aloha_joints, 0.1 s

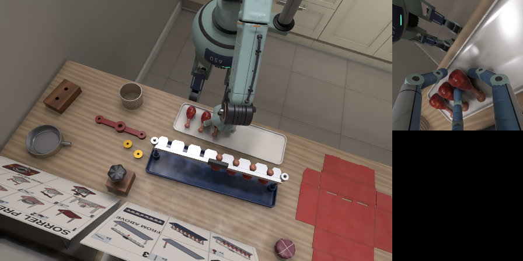R joints -11 37 100 -6 59 12, 391 63 29, -38 -14 -91, 92 4 -39, 46, tips 0 -30 147, 27 16 146, -27 16 147. Torso joints 280. Base. Camera 908 41 910, -46 -5 -89, -27 96 9
[-0.191, 0.640, 1.749, -0.106, 1.037, 0.201, 0.32, 0.000, -0.030, 0.147, 0.027, 0.016, 0.146, -0.027, 0.016, 0.147, 0.280, 0.000, 0.000, 0.000]

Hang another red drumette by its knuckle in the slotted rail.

[-0.191, 0.639, 1.750, -0.106, 1.036, 0.202, 0.27, 0.000, -0.024, 0.147, 0.023, 0.013, 0.146, -0.023, 0.013, 0.147, 0.280, 0.000, 0.000, 0.000]
